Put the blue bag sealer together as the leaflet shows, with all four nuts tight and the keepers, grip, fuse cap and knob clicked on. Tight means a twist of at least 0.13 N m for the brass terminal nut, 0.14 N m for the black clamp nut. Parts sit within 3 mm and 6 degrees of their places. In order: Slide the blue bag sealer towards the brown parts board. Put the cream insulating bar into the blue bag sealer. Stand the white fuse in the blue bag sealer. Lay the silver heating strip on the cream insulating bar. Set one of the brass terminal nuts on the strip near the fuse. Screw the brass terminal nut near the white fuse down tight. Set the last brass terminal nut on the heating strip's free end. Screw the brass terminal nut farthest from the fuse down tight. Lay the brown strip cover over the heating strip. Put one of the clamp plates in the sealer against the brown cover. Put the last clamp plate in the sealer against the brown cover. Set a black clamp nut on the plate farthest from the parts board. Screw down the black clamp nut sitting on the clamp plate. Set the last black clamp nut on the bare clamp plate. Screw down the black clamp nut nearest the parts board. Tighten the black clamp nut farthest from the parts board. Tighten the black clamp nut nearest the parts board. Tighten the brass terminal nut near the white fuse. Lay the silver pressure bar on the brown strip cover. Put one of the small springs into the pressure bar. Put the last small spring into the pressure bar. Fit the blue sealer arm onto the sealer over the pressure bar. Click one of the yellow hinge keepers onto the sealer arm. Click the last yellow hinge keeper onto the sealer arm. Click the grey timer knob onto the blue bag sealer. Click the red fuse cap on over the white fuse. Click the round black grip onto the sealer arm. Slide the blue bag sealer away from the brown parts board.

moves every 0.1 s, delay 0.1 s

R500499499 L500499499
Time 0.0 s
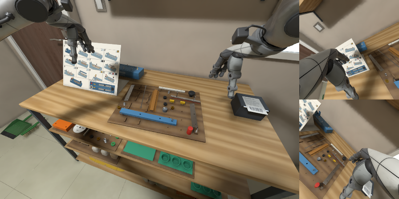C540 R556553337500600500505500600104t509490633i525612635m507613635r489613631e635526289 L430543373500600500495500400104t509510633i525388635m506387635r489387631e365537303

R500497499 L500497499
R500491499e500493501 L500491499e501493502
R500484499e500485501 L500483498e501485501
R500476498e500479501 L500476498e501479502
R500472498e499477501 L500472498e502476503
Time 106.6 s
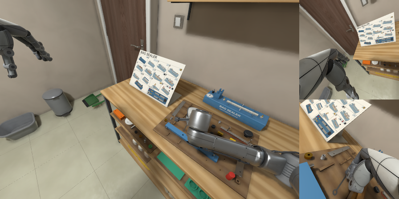C540 R553637364505599516529483594000t522547587i518553635m507547580r489543572e619608289 L403540342500600500495500400104t509510633i525388635m506387635r489387631e351517248

R493500491
R493500492i500499500
R493499492
R493499492i500499500
R493500492
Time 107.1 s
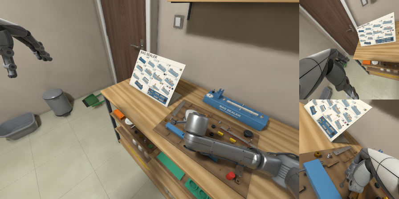C540 R549638361505599516529483594000t522547587i518552635m507547580r489543572e617610289 L403540342500600500495500400104t509510633i525388635m506387635r489387631e351517248

R493500492e496501503
R494500493
hold
hold
hold
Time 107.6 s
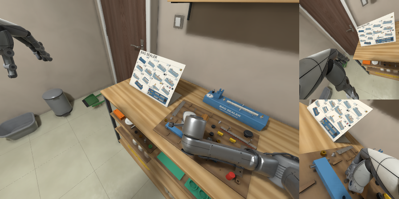C540 R546638358505599516529483594000t522547587i519551634m507547580r489543572e615611289 L403540342500600500495500400104t509510633i525388635m506387635r489387631e351517248

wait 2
Ri500502501
R501500499
hold
Ri499502501
hold
R501499500
R502494500
R504489502
R511489509i500501500
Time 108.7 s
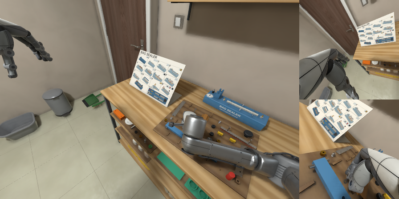C540 R547637358505599516529483594000t522547587i519551634m507547580r489543572e616610290 L403540342500600500495500400104t509510633i525388635m506387635r489387631e351517248

R518494518
R523498523
R525499524i500502501e512487499
R524499523e512487499
R522499521e509489499
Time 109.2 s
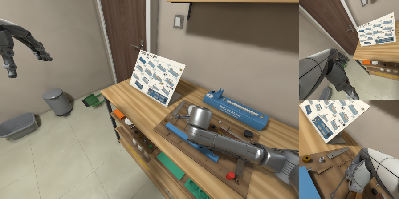C540 R556635369505599515529484594000t522547587i519550634m507547580r489543572e621604290 L403540342500600500495500400104t509510633i525388635m506387635r489387631e351517248

R515502514
R508505507
R503508501
R501508499
R500505499
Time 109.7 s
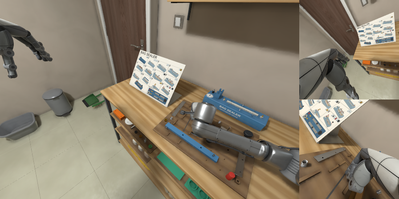C540 R561637374505599516529484594000t522547587i519551634m507547580r489543572e622603289 L403540342500600500495500400104t509510633i525388635m506387635r489387631e351517248

hold
Ri499501500
hold
hold
R499503496
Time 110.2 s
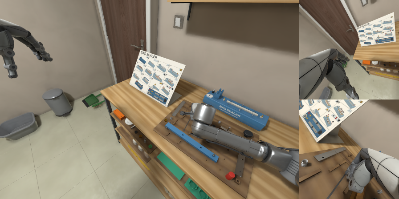C540 R562637375505598517529483594000t522547587i519550634m507547580r489543572e622604289 L403540342500600500495500400104t509510633i525388635m506387635r489387631e351517248

R497503493i499503501
R495504491i499503501
R495504491i499503501
R495504491i500499500
R496504492499500501500
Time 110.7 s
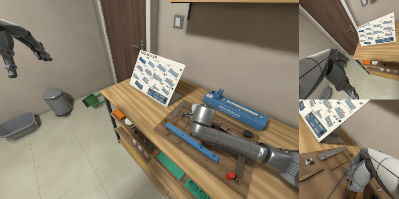C540 R560637372505598517529482594000t522547587i518557636m507547580r489543572e622605288 L403540342500600500495500400104t509510633i525388635m506387635r489387631e351517248

R497504494i500496499
hold
Ri501495498
Ri501494498
hold
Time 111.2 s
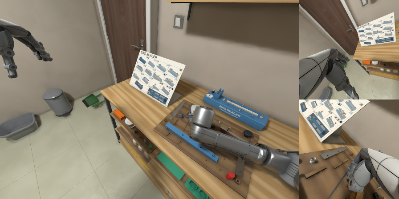C540 R559637371504598517529482594000t522547587i518557636m507547580r489543572e622606288 L403540342500600500495500400104t509510633i525388635m506387635r489387631e351517248

Ri501494498
Ri501494498
R501502498i501493498
R501495498i501493498
R501487498i501493498
R501480498i499500500e501490508
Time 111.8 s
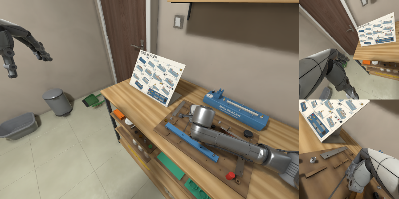C540 R559637370504599516529483594000t522547587i519549634m507547580r489543572e622606288 L403540342500600500495500400104t509510633i525388635m506387635r489387631e351517248

R500482498i499503501e501490508
R500489499i499504501
hold
hold
R501499499
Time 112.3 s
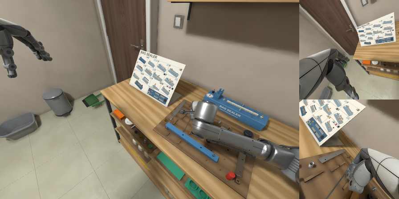C540 R559630370504599516530483594000t522547587i519549633m507547580r489543572e622602290 L403540342500600500495500400104t509510633i525388635m506387635r489387631e351517248

Rt500501503i499507502
Rt497497524i497524506
Rt492476544i496545505
Rt488451540i498553499
Rt490449519i500535496
Rt495471503i501519496
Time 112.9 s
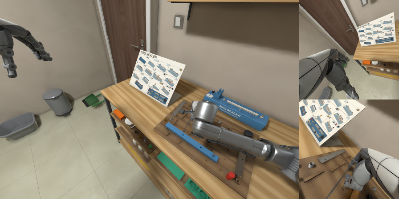C540 R559630370504599516530484594031t514523631i515593638m507547580r489543572e622602290 L403540342500600500495500400104t509510633i525388635m506387635r489387631e351517248

Rt498489498
Rt499497499
Rt499496499
Rt500502500i500499500
R501498501500497500500t501507501i500496501
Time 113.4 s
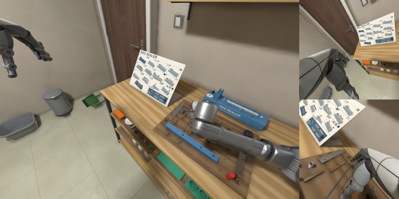C540 R559630370504599516530484594073t509491633i516612634m507547580r489543572e622602290 L403540342500600500495500400104t509510633i525388635m506387635r489387631e351517248

R502497502499494500500t502511501i500493501
R504497503498491501500t502510500i500491501
R504498503497490501500t502510499i500490500
R504498504498489501500t502509495i500490499
R504498504498488502500t502510492i500490495
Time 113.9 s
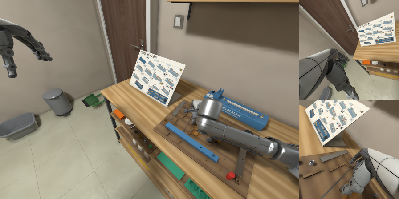C540 R560630372502599513517487598049t512507633i516598636m507547580r489543572e626599289 L403540342500600500495500400104t509510633i525388635m506387635r489387631e351517248

R504498504498488502500t503509490i500490492
R504498504498488502500t502509493i500491490
R504499504498489502500t502509496i500491493
R504499504498489502500t501508499i500491497
R504499504498489502500i501490499
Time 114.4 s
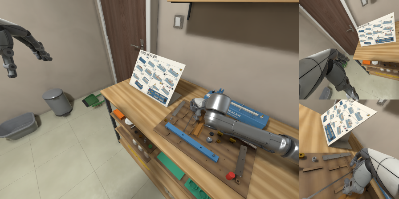C540 R561630374497600509496491600025t515523622i517581624m507547580r489543572e631593287 L403540342500600500495500400104t509510633i525388635m506387635r489387631e351517248

R504499504498489502500i501490500
R504500504498488502500t500502500i501490500
R504500504498488502500t501503500i501495500e506485501
R504500505498489503500t501506500i501496500
R504499504498489503500i500498500
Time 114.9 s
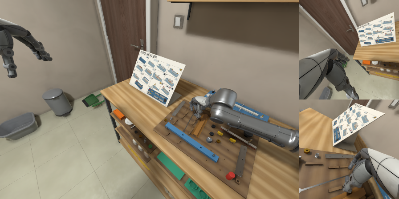C540 R562630376493600503476495597013t516528622i518568624m507547580r489543572e634586286 L403540342500600500495500400104t509510633i525388635m506387635r489387631e351517248

R504499504498489503500t501505500
R504499504498489503500t500501499i500498499
R504500504498489503500t500504499i501495498m500500498r500500498
R503500504498489503500t500502500i500499500m499500500r500500499
R503501505498489502500t500502500i500499500m499500500
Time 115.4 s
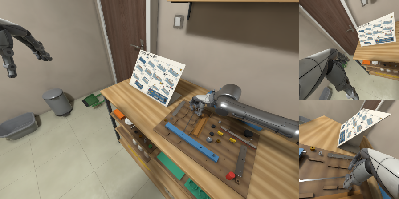C540 R564630379488599497457497590004t517534622i519564623m507547579r489543571e636580287 L403540342500600500495500400104t509510633i525388635m506387635r489387631e351517248

R504501505498489503500t500501501i499502501m500500501r500500501
R504500504498488503500
R504500504498489503500
R503501504498489503500
R503502505498489503500
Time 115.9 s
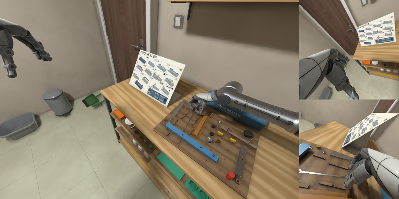C540 R566631381484598491439498580004t517536623i518566624m507547580r489543571e635576291 L403540342500600500495500400104t509510633i525388635m506387635r489387631e351517248

R503502505498489503500
R504502504498489503500
R503503503498491503500
R502504503499493503500
hold
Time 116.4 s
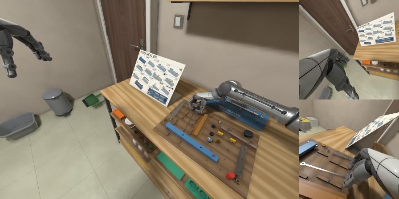C540 R567633384481597484425496566004t517536623i518566624m507547580r489543571e630578296 L403540342500600500495500400104t509510633i525388635m506387635r489387631e351517248

hold
R501499499500500500500
hold
hold
R501503499
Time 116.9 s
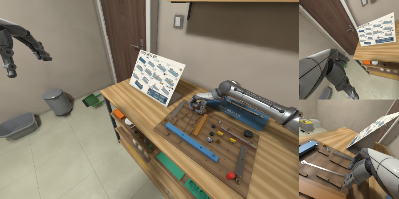C540 R567633384480597483424496565004t517536623i518566624m507547580r489543571e630578297 L403540342500600500495500400104t509510633i525388635m506387635r489387631e351517248

R501508499499499500500
R501511498
R500511499
R500510499
R500509499
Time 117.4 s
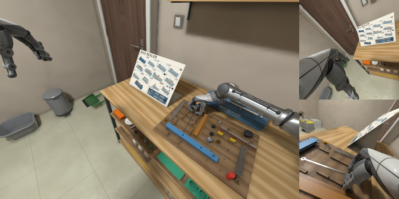C540 R567638384480596482424496565004t517536623i518566624m507547580r489543571e629580297 L403540342500600500495500400104t509510633i525388635m506387635r489387631e351517248

R500505499
hold
Rt500499500
hold
Rt500501500i500498500
Rt501504500i501495500
hold
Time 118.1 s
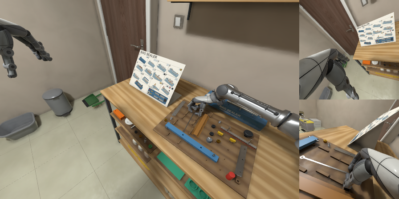C540 R567640384480596482424496565004t517536622i518565623m507547580r489543571e628581297 L403540342500600500495500400104t509510633i525388635m506387635r489387631e351517248

Rt500504500i500495500
R501501498t501504501i500496501
Ri500496501
Rt501504500i501496500
Rt500501500i500499500
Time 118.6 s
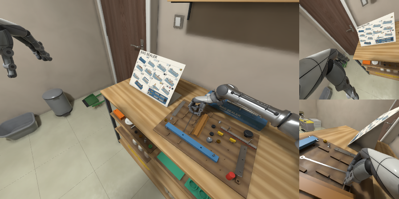C540 R567640384480596483424496565000t518542622i519558624m507547580r489543571e628581297 L403540342500600500495500400104t509510633i525388635m506387635r489387631e351517248

Rt500504498i500496498m500500499r500500498
Rt501505498i501495497m500500496r500500497
Rr500500497
R500498498i501495498m500500497r500500497
R498495497m500500497r500500497
R495495494i500496498m500500497r500500497
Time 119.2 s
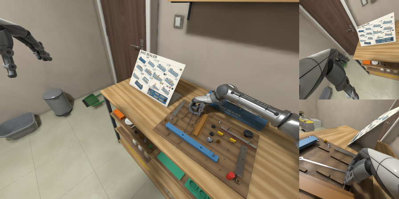C540 R567639384480596482424496565000t518543622i520557624m507547576r489544567e628581297 L403540342500600500495500400104t509510633i525388635m506387635r489387631e351517248

R492496491t500503499i500497499m500500497r500501497e502497499
R490498490m500501498e502497498
R489499490m500501500r500501500
R489500490
R489499490
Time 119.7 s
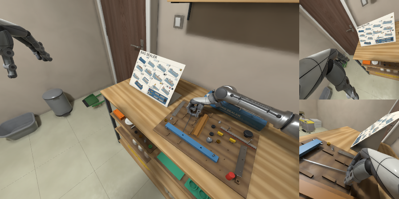C540 R562639380481596482424496565000t518543622i519557624m507548572r489545564e630580296 L403540342500600500495500400104t509510633i525388635m506387635r489387631e351516248

R490499490
R490499490
R490500490m500500501r500500501
R492500492
R496500495
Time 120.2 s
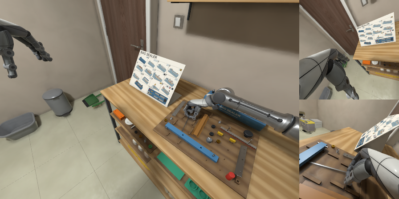C540 R557639375481597482424497565000t518543622i519557624m507548573r489545565e631581294 L403540342500600500495500400104t509510633i525388635m506387635r489387631e351516248

hold
R500499499
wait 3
R500500499
R500501499
R500501499
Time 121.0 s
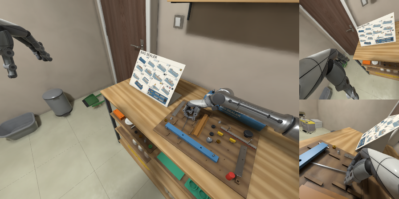C540 R556639374480596482424496565000t518543622i519557624m507548573r489545565e631581294 L403540342500600500495500400104t509510633i525388635m506387635r489387631e351517248

R500501500
hold
hold
R500499499
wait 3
Rt500502499i500498499
Rt500501500i500499500
Rt500499500i500501500
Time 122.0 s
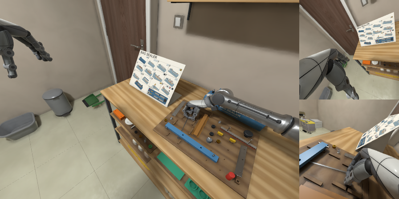C540 R556640375480596482424496565000t518543622i519557624m507548573r489545565e631581294 L403540342500600500495500400104t509510633i525388635m506387635r489387631e351516248

Rt500498500i500503500m500500502r500500501
Rt499494500i499506500m500499503r500499503
Rt499493500i499508500m500499504r500499504
Rt499495500m500499504r500499504
Rm500500502
